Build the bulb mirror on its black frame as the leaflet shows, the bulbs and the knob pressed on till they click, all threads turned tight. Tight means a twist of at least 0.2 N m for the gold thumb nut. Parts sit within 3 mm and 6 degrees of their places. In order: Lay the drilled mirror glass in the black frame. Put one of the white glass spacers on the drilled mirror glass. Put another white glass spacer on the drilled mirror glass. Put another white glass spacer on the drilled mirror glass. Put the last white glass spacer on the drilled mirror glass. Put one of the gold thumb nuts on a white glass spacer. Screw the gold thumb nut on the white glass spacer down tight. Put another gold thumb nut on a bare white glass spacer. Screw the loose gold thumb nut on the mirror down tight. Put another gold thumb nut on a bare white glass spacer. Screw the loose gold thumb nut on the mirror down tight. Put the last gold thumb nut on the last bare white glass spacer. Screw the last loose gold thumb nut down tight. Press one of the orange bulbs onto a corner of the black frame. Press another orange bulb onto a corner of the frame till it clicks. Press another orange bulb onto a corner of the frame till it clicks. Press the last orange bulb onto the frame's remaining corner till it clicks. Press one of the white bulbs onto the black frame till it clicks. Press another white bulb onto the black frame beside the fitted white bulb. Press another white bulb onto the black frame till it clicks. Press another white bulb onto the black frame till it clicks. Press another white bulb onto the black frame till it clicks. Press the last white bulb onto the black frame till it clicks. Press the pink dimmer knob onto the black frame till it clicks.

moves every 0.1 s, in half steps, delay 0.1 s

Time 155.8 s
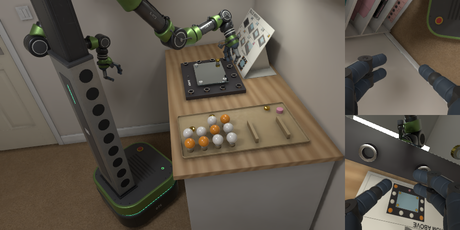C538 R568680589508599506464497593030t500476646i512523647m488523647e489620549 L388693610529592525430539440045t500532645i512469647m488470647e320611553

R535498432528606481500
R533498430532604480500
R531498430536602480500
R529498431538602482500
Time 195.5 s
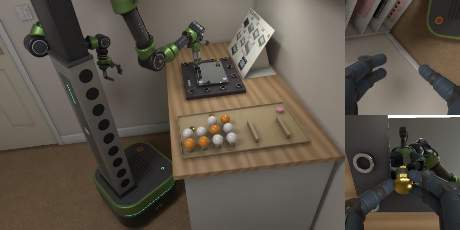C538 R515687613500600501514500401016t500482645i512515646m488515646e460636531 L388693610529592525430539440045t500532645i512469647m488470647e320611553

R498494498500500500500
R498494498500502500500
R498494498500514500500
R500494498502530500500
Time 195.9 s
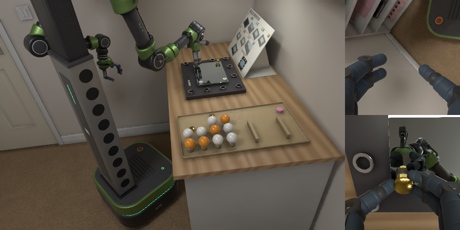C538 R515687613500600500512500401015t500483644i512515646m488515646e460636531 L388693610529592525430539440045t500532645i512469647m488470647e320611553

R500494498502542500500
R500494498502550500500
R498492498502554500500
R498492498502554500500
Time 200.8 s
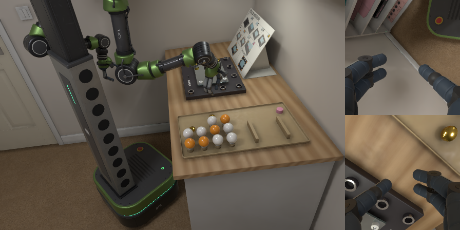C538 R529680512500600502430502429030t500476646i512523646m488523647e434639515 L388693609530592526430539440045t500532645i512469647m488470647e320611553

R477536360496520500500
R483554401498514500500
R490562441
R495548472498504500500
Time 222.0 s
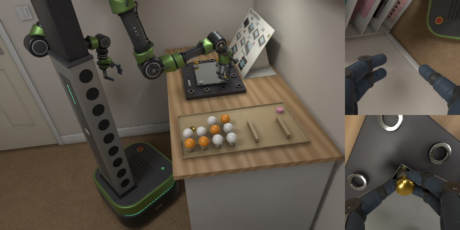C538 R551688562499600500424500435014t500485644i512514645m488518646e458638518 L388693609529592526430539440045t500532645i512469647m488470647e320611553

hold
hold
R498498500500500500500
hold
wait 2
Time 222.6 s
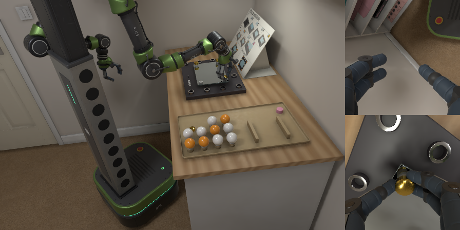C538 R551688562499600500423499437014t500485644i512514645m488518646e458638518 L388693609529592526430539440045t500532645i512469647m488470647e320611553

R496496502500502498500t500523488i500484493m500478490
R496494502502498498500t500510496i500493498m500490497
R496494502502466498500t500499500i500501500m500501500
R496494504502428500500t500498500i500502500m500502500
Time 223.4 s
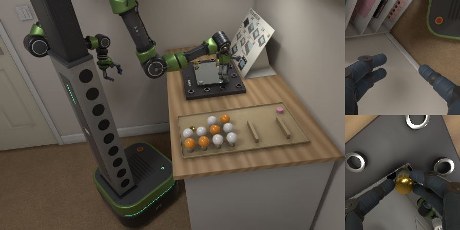C538 R551687562500600499472499404025t500480645i512520646m488522647e464637519 L388693610529592525430539440045t500532645i512469647m488470647e320611553

R500496500502376500500
R500496500502376500500
R500496500502376502500t500499500i500502501
R498498500502382502500t500502501i500499502m500496500
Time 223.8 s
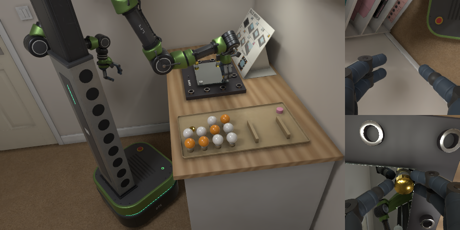C538 R551687562501600500538499408026t500479645i512520645m488523647e474634522 L388693609529592526430539440045t500532645i512469647m488470647e320611553

R498496500502416502500t500503501i500498501m500495500
R498498500502458502500i500496501m500495500
R498498500500506502500t500504500i500495500m500495500
R498498500500544500500t500504499i500497499m500496499
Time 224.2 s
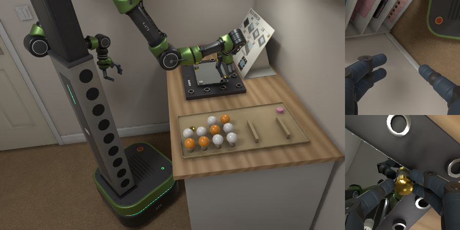C538 R551687562500600501566501425020t500481646i512517647m488519647e480632523 L388693610529592525430539440045t500532645i512469647m488470647e320611553

R498498500500568500500t500512495i500492496m500490496
R498498500500582500500t500514494i500491496m500489495
R500498500500586500500t500516493i500489496m500487495
R500496500500588500500t500518491i500488495m500485494
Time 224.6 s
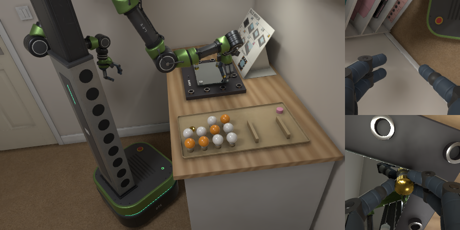C538 R551687562500600500538500407016t500483645i512515646m488518646e476634522 L388693609529592525430539440045t500532645i512469647m488470647e320611553

R500496500500588500500t500519491i500487495m500484494
R500496500502588500500
R500494500502588498500t500521490i500485494m500481493
R498494500502588498500t500518492i500487495m500483494
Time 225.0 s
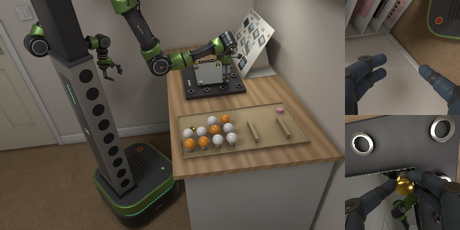C538 R551688562499600500485500401015t500484644i512515645m488518646e466636519 L388693610529592525430539440045t500532645i512469647m488470647e320611553

R498494500502588498500
R498494500502588498500t500521490i500485494m500481492
R498494500502588498500t500524488i500482493m500479491
R498494500500584498500t500526485i500480491m500477489
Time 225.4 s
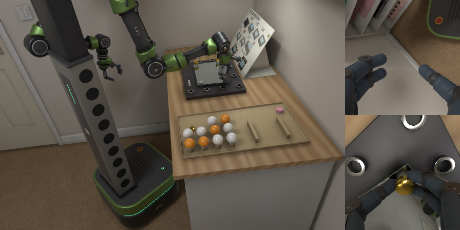C538 R551688562499600500446500416015t500484644i512515645m488517646e461638519 L388693609529592526430539440045t500532645i512469647m488470647e320611553

R498494502500562498500t500526486
R498494502m500477490
R498494502502516498500
hold
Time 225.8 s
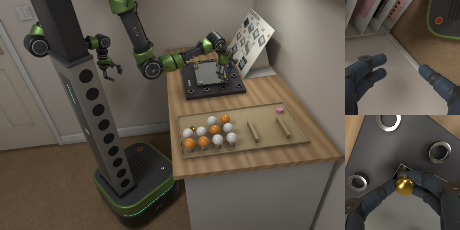C538 R551688562500600500422500437014t500484644i512514645m488517646e458638518 L388693609529592526430539440045t500532645i512469647m488470647e320611553

hold
R498494502500500500500
hold
hold
R498498500
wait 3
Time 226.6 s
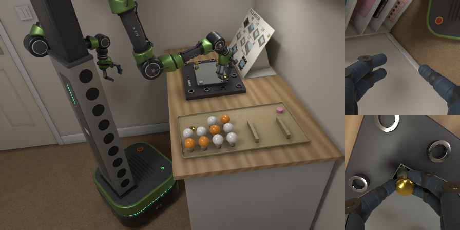C538 R551688562500600500421500439014t500484644i512514645m488517646e458638518 L388693609529592526430539440045t500532645i512469647m488470647e320611553

R498498500
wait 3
Rt500524487i500482492m500478490
R498496502500502500500t500512495i500491497m500489496
R498494502500498500500t500499500i500500501m500500501
R496494502500466500500t500498500i500501500m500501500
R496494502500428500500t500498500i500502500m500502500
R496496502500396500500t500497500i500503499m500503499
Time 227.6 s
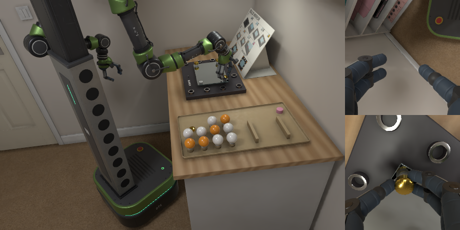C538 R551687562499600500426500432019t500481644i512517646m488519647e458638518 L388693609529592526430539440045t500532645i512469647m488470647e320611553

R498498502502382498500
R498498502502376498500i500502499
R500498502504374500500
R500496502502372500500
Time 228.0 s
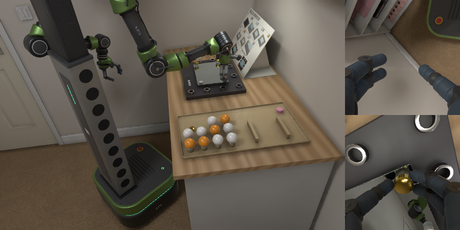C538 R551687562500600499488499401025t500479644i512520645m488522646e466636519 L388693609530592525430539440045t500532645i512469647m488470647e320611553

R500496502502372500500i500501500
R498496500502372502500t500499501i500502501
R498498500502380502500t500502501i500499501m500498501
R498496500502414502500i500498501m500497501
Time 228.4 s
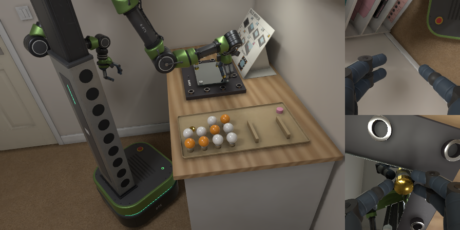C538 R551687562501600500554500416025t500479645i512521646m488522646e477633522 L388693610529592525430539440045t500532645i512469647m488470647e320611553

R498498500500456502500t500504501i500497501
R498498500500506502500t500505500i500496500m500495500
R498498500500544500500t500499500i500496500m500499500
R498498500500570500500t500506498i500496499m500495499
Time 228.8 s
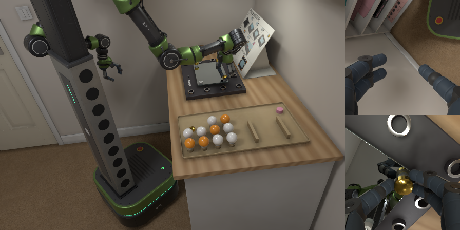C538 R551687562500600500562500422020t500481646i512517646m488519647e479632523 L388693610529592525430539440045t500532645i512469647m488470647e320611553

R500498500500584500500t500518492i500489496m500486495
R500498500500590500500t500528486i500482492m500478491
R500498498500592500500t500528485i500480491m500476490
R498496498500592500500t500528484i500481491m500475488
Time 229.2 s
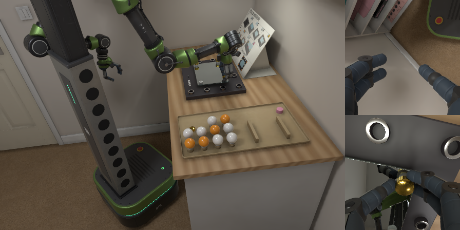C538 R551687562500600500521500402014t500485644i512513645m488519647e472635521 L388693610529592525430539440045t500532645i512469647m488470647e320611553

R496496498502592500500t500527485m500474488
R496494498502592498500i500483492
R496494498502592498500
R496494500502590498500
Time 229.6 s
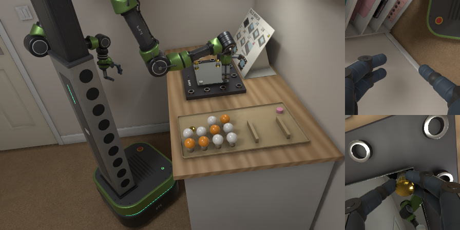C538 R552688562500600500472499404014t500485644i512512645m488518646e465637519 L388693609529592526430539440045t500532645i512469647m488470647e320611553

R496494500502588498500
R494494503502574498500
R494494503502556498500
R496498500500486500500i500486494
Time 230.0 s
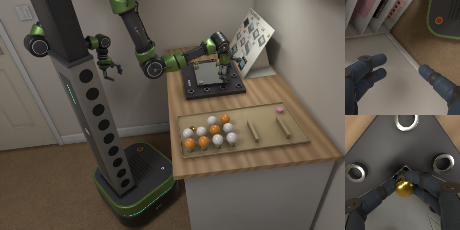C538 R552688561500600500439499421013t500485644i512511644m488519646e461638518 L388693609529592526430539440045t500532645i512469647m488470647e320611553

hold
hold
hold
R496496500
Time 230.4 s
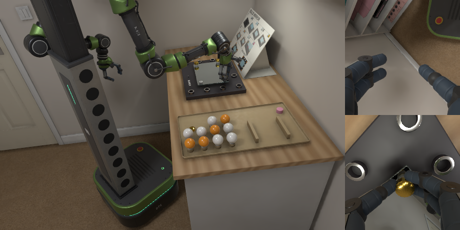C538 R552688562499600499446499416013t500485644i512511645m488519646e461638519 L388693609529592525430539440045t500532645i512469647m488470647e320611553

Rt500518492i500491496m500482493
Rt500504498i500498499m500495499
Rt500499500i500501500m500501500
Rt500498500i500502500m500502500
Rt500497500i500503500m500503500
Rt500495500i500507500m500505500
Rt500486501i500518501m500512500
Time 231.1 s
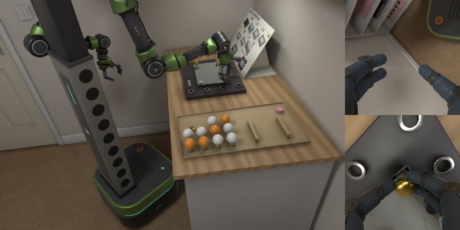C538 R552687561499600500447499415019t500482644i512514645m488521647e461638519 L388693609529592526430539440045t500532645i512469647m488470647e320611553

Ri500520501m500509500
Rt500491501i500514501
Ri500505501
R500492500i500499500
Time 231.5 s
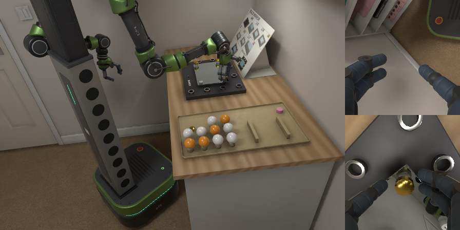C538 R552687562499600500447499415045t500469645i512532646m488531647e461638519 L388693610529592525430539440045t500532645i512469647m488470647e320611553

R498472500i500498500
R498456500
R498460500
hold
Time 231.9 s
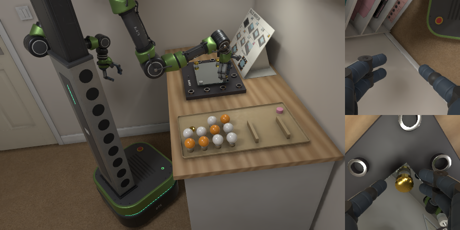C538 R552684562500600500447499415046t500469645i512531646m488531647e461638519 L388693609529592525430539440045t500532645i512469647m488470647e320611553

hold
hold
hold
hold
hold
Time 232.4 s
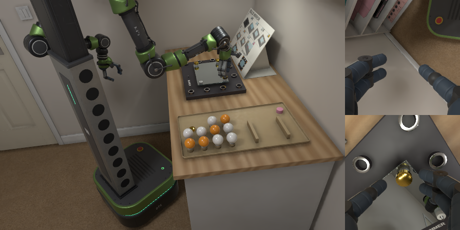C538 R552681562499600500447499415046t500469645i512531646m488531647e462638519 L388693609529592525430539440045t500532645i512469647m488470647e320611553

R500498498
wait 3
R498498498500488498500t500505500i500495500m500495500
R498498500502476498500
R498498500502466498500t500505500m500495500
R498498500502460498500t500504500i500495500m500495500
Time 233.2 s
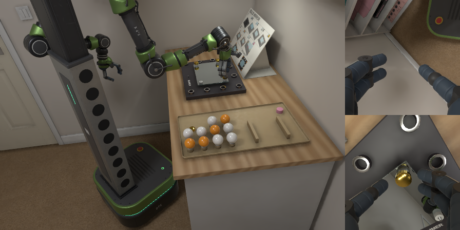C538 R551681561500600500453500412038t500473645i512527646m488528647e462637519 L388693609529592525430539440045t500532645i512469647m488470647e320611553

R498498500500458498500t500504499i500497500m500496499
R498498500500456498500t500514496i500490498m500489497
R498498500500456500500t500504499i500498499m500497499
R498498500500456500500t500498501i500500501m500501501
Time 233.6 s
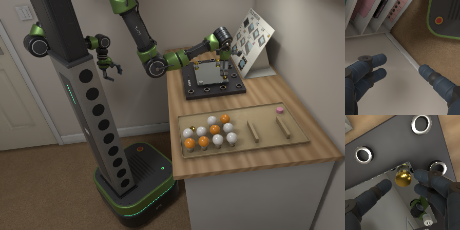C538 R551681562501600500474500403023t500481644i512521646m488520645e465637519 L388693609529592525430539440045t500532645i512469647m488470647e320611553

R498498500500458500500i500503501
R498498500502458498500i500502501
R496498500502458498500m500501500
R496500500500456498500
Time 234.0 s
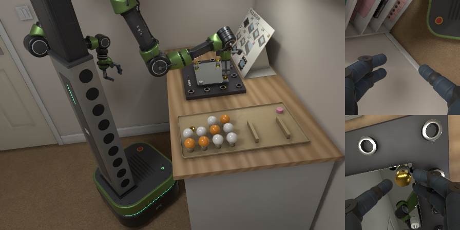C538 R551681562502600501497501400029t500477645i512523646m488523647e468636520 L388693609529592525430539440045t500532645i512469647m488470647e320611553

R498498500500456498500t500499500
R498498500500456498500
R498498500500456500500
R498498500500458500500
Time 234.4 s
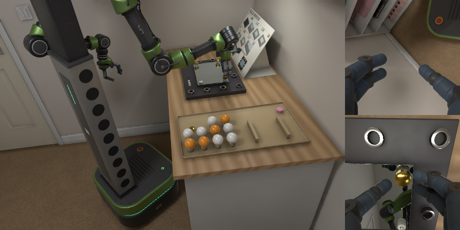C538 R551681562503600501521500402030t500476645i512523646m488523647e471635520 L388693609529592525430539440045t500532645i512469647m488470647e320611553

R498498500500458498500
R498498500500458498500
R496498500500456498500
R496498500498456500500
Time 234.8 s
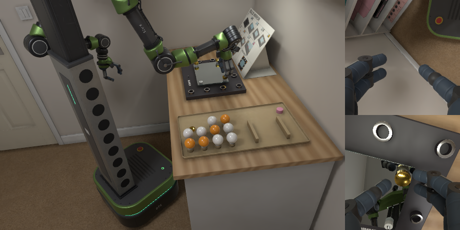C538 R551681562504600502543500410030t500476645i512523646m488523647e474634521 L388693609529592525430539440045t500532645i512469647m488470647e320611553

R498496500498456500500
R498500500498458500500
R498508500498466500500
R498518500498474500500
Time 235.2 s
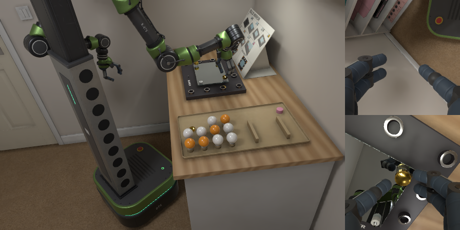C538 R551681562503600502563499422030t500476645i512523646m488523647e478632523 L388693610529592525430539440045t500532645i512469647m488470647e320611553

R498528500498484504500
R498530500497492506500
R498522500
hold
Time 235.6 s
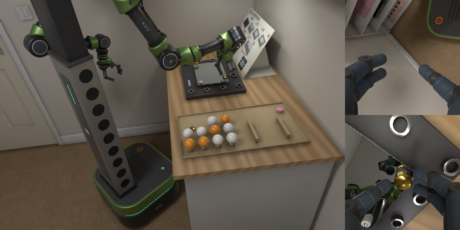C538 R551685562502600501570500428030t500476645i512523646m488523647e480632523 L388693610529592525430539440045t500532645i512469647m488470647e320611553

hold
hold
hold
R498502498500502500500t500505500i500495500m500495500
R498504498500504500500
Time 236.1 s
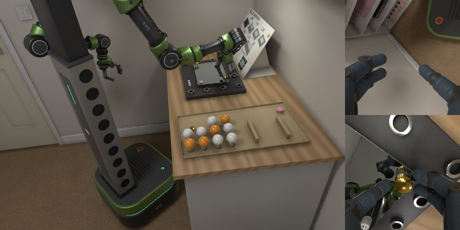C538 R551686562500600500570500428030t500476645i512523646m488523647e480631524 L388693610529592525430539440045t500532645i512469647m488470647e320611553

hold
R500502500t500505500i500495500m500495500
R500500500t500499500i500495500m500495500
R500498500500502500500t500499500m500499500
R500498500500512500500t500501500i500499500m500499500
